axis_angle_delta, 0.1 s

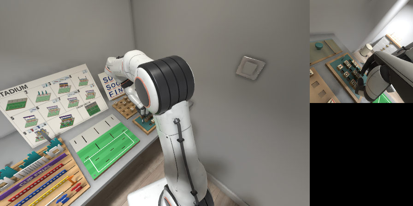R 506 -22 68, -1 0 -100, -77 -64 1, 5, tips 24 48 155, 26 86 156, 9 61 101, -14 58 88, -31 56 82. Camera 17 125 637, 66 -28 -70, -38 -92 0

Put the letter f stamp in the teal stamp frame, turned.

position: 1.0 0.7 0.2; rotation: -0.02 -0.04 1.00 9.5; gripper: 0.5; thumb: 0.0 0.0 0.0; index: 0.0 0.0 0.0; middle: 0.0 0.0 0.2; ring: 0.0 0.0 0.3; little: 0.1 0.0 0.2
